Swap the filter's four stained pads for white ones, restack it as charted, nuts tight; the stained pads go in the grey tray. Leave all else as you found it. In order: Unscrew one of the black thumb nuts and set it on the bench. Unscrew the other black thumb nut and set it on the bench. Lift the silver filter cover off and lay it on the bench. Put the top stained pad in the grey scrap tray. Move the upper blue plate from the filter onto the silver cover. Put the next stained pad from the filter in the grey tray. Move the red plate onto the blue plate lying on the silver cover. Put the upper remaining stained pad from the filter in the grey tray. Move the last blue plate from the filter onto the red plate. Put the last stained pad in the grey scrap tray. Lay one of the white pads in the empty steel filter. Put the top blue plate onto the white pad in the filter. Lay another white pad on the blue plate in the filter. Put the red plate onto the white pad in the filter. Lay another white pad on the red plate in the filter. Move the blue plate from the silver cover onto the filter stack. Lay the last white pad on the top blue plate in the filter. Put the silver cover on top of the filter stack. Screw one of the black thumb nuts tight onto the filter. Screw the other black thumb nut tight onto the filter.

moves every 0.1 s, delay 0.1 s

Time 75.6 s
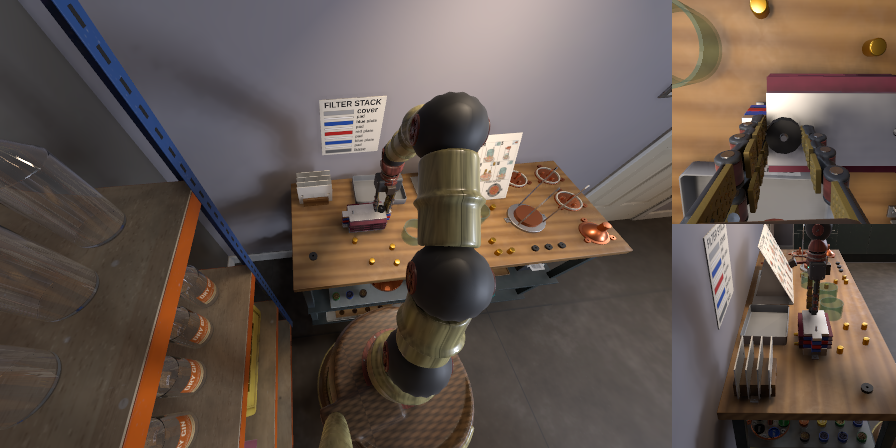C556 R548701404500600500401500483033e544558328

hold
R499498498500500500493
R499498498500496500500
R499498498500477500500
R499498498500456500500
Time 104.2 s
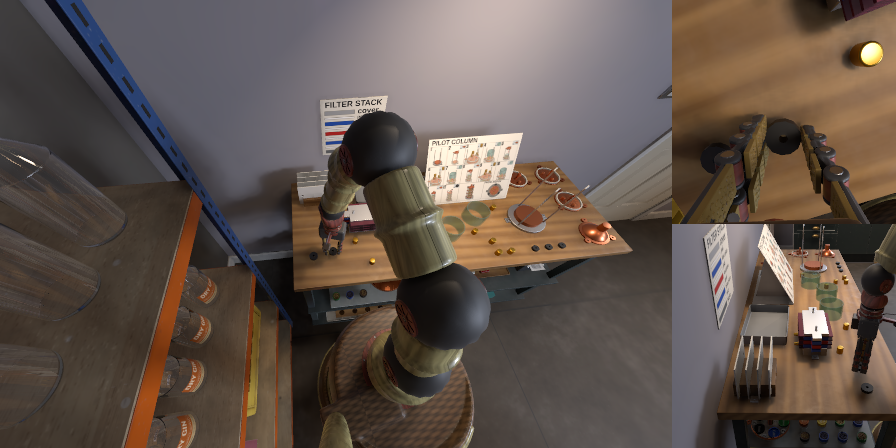C556 R498722364500600500598500480033e516559318

R501507500
hold
hold
hold
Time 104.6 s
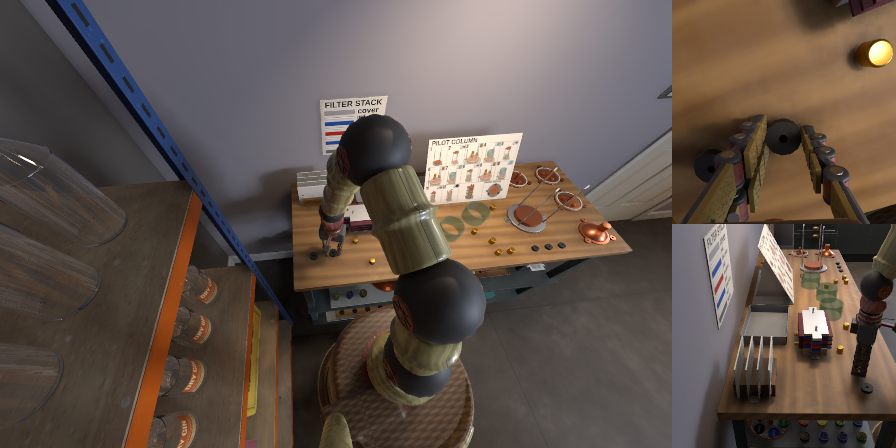C556 R498724364500600500598500480036e516561320

hold
hold
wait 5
R502499500
R503499500
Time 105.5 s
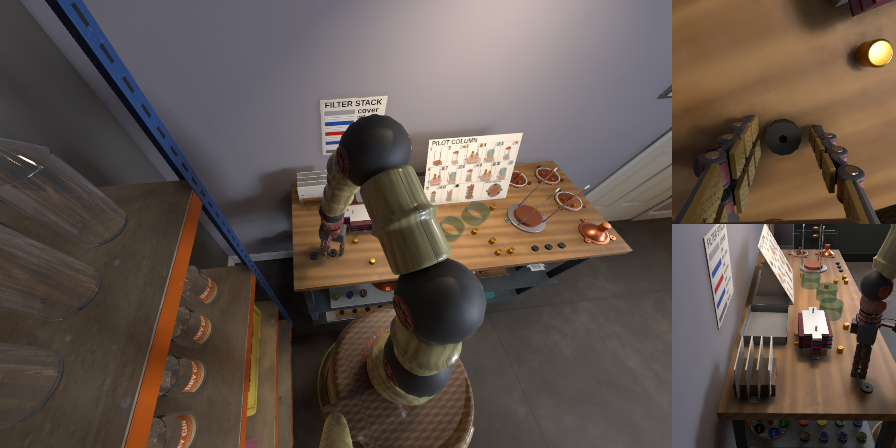C556 R498724364500600500598500480050e516561320

hold
hold
hold
R501488499
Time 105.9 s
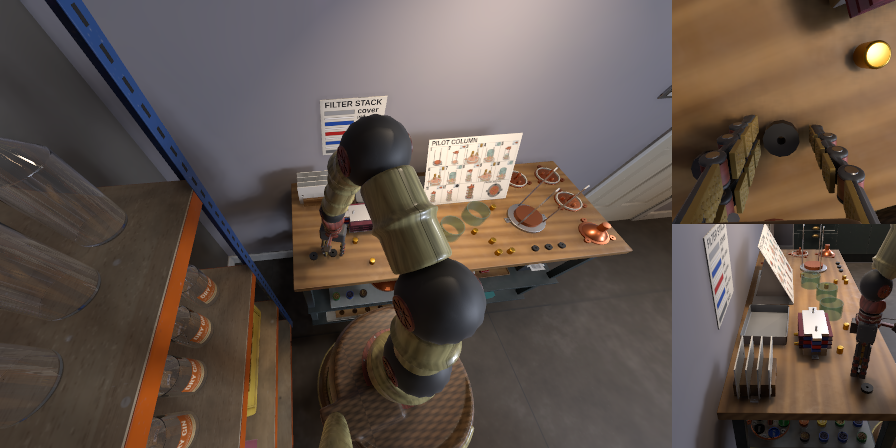C556 R498724364500600500598500480050e516561320

R501476499
R501463500
R501455500
R502450500500501500500
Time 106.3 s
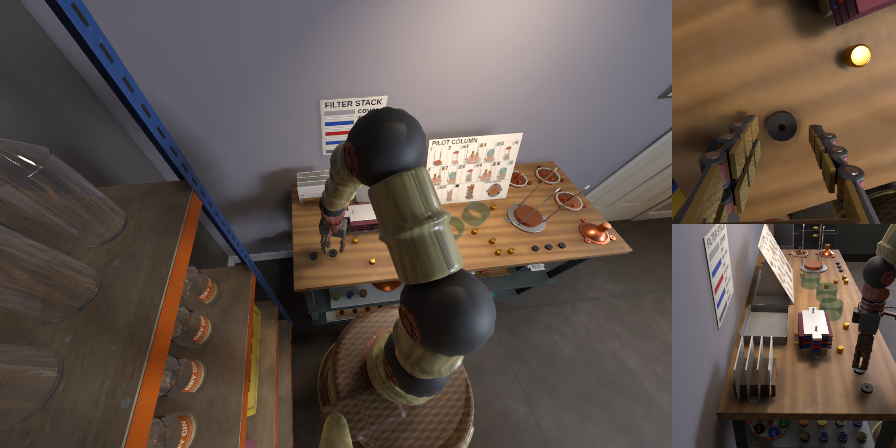C556 R498710364500600500598500480050e520552311

R504450503500503500505
R510460509499509500500
R516474516499515500510
R519488519499518500500
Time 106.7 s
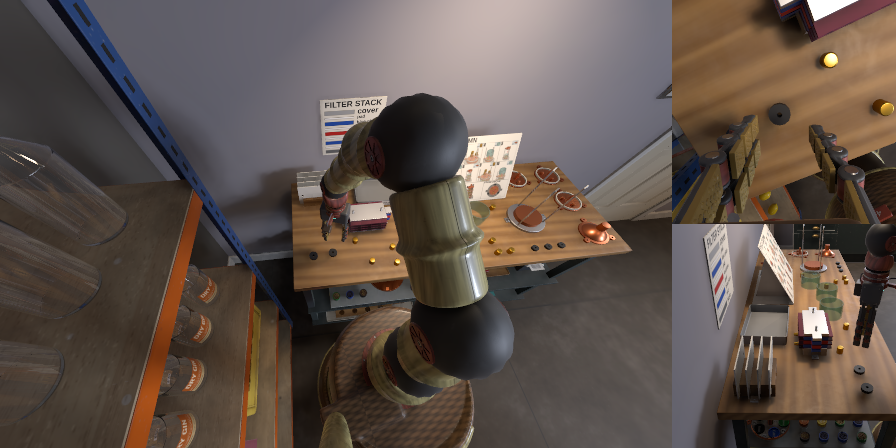C556 R502693369500600501595501468054e525544304

R519496519499518500511
R519498519500518500500
R519498519501518499507
R519498518500518499500
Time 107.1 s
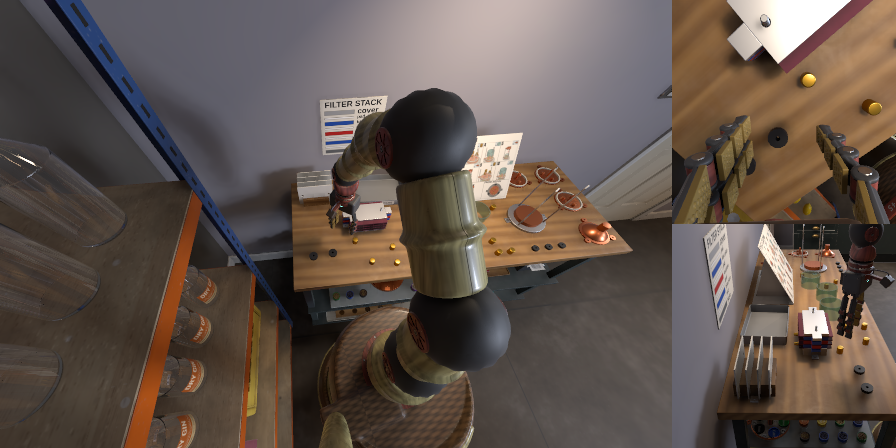C556 R509693377500600500582500443068e528546308

R519498518500518500507
R519499518501518500500
R519499519501518499506
R519498519500518499500
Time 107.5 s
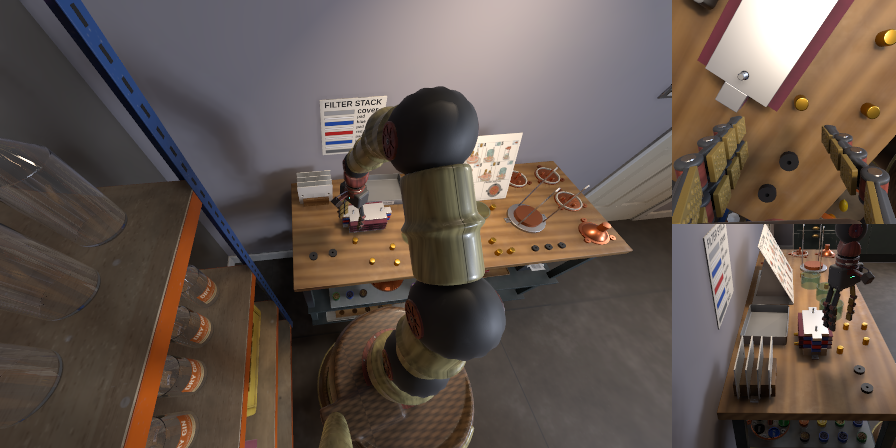C556 R517693385500600500564500423078e531548313

R518498519500518500507
R518499518501518500500
R518499518501518500507
R518498518500518500500
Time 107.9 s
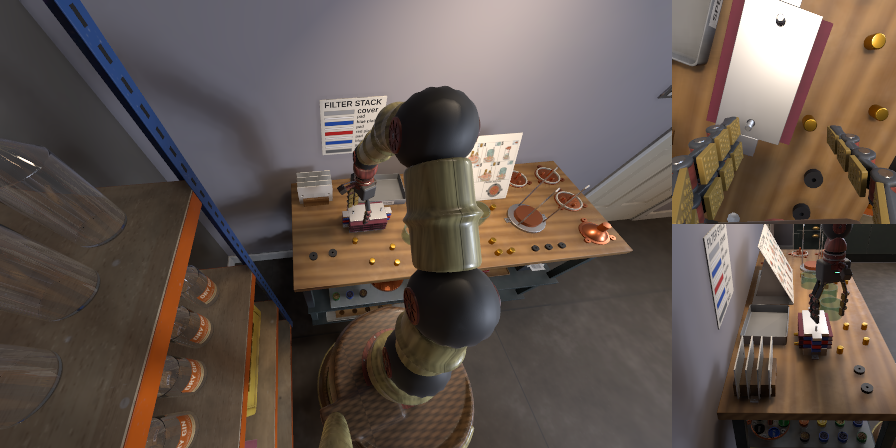C556 R525693394499600500540500408088e534550318

R518499518500518499507
R518501518501517499500
R516505516501515500500
R510514509501509500500
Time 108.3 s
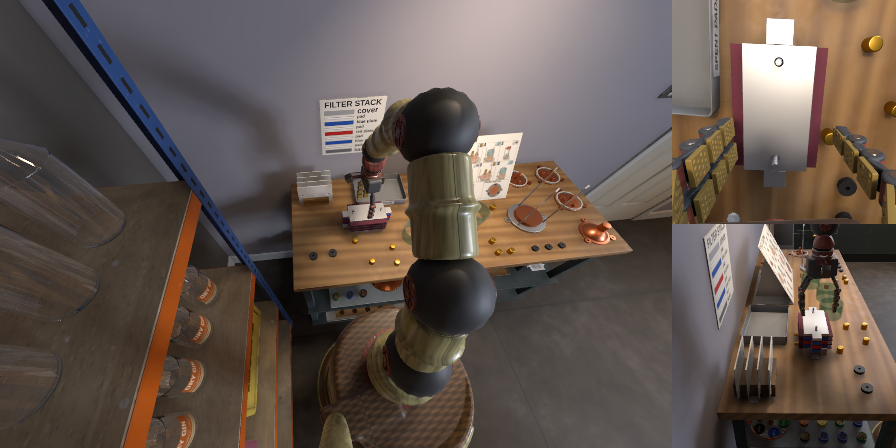C556 R533694402499600500515500401095e537554323

R503523502
R500523498
R499518498500500500500
R499509499
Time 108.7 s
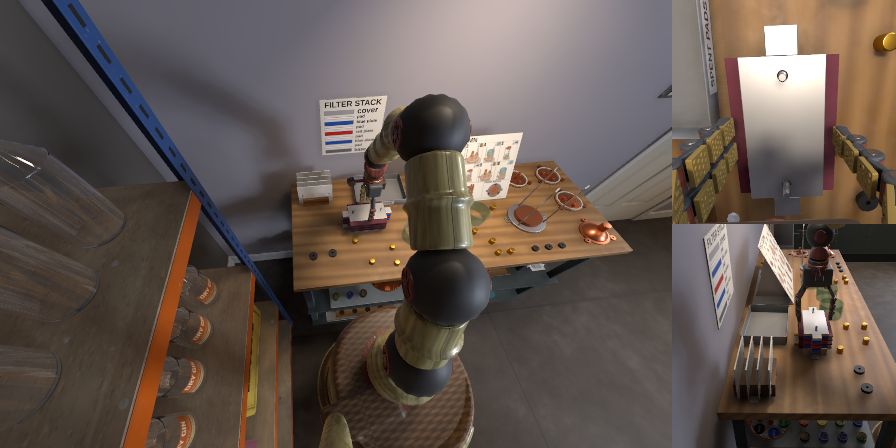C556 R533704402500600500512500401095e538559328

hold
hold
R500498498501500500480
R500498499
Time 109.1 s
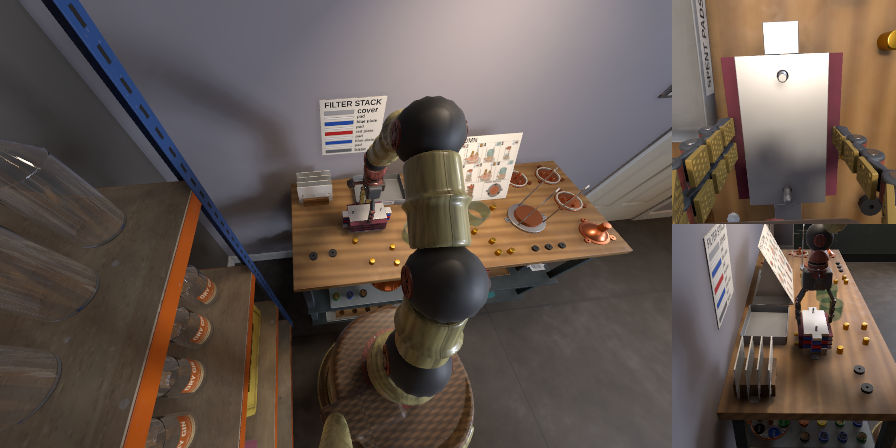C556 R533705402499600500512500401095e537559329

hold
hold
hold
hold
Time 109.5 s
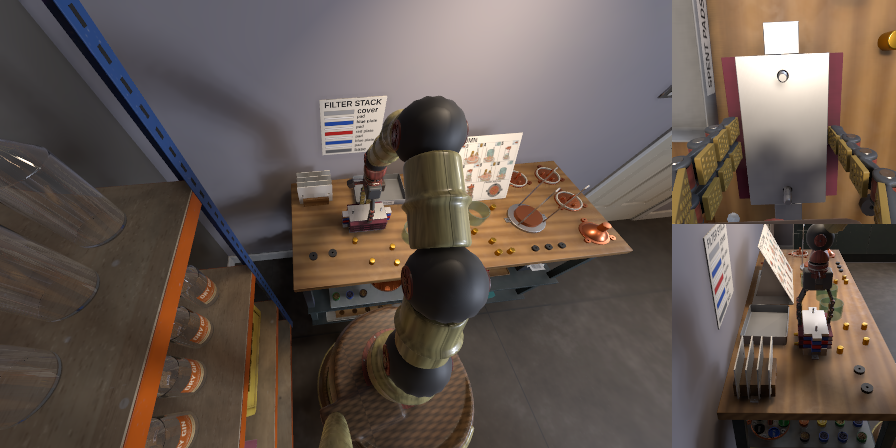C556 R533705402499600500512500401082e537559329

hold
hold
R500499499500500500492
hold
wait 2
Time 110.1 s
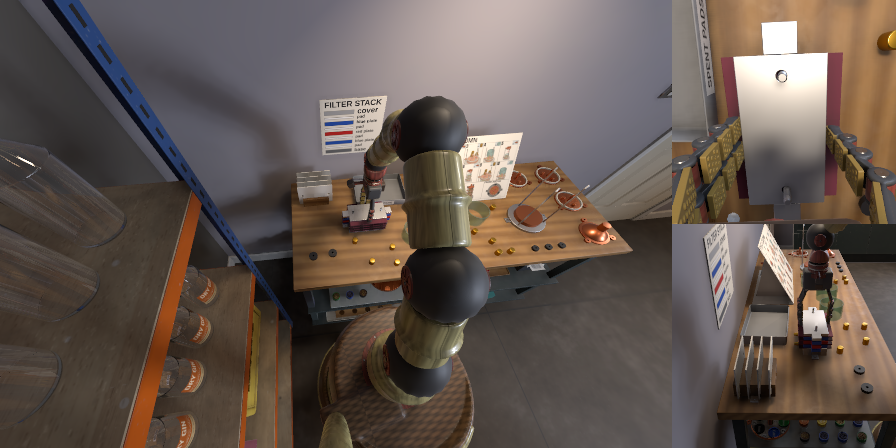C556 R533705403499600500512500401082e537559329

hold
hold
R500488499
R500477499
R499465499
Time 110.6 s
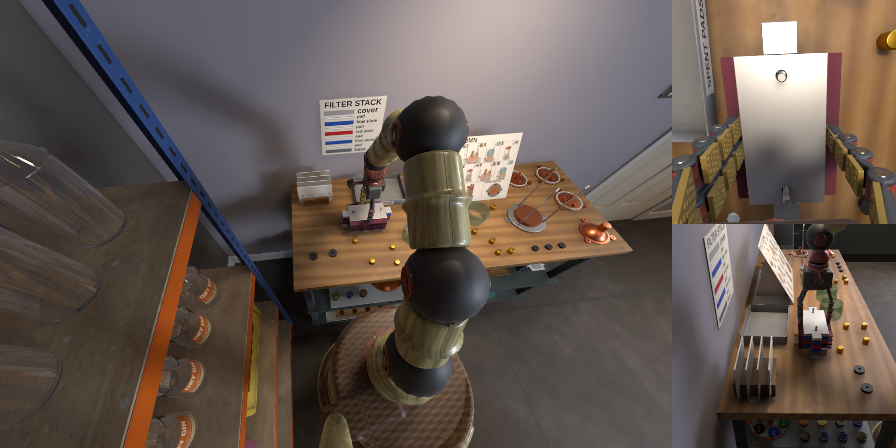C556 R533702402500600500512500401082e538557326

R495461498
R481468497
R465481496
R453494496
